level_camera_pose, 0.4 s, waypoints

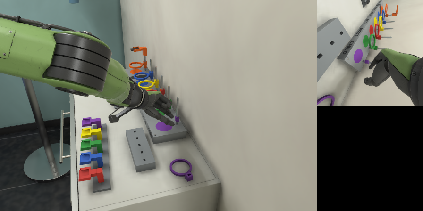R 37 504 701, 76 65 -10, 4 11 99, 19, tips 15 23 125, 15 71 125, 6 43 74, -10 41 66. Base. Camera 602, 0 54 84, 100 0 0
R509626425576565490504511599019t500500500i500500500m500500500r500500500 B500500500

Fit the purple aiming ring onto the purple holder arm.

R515631408567563460548504588019r500500499
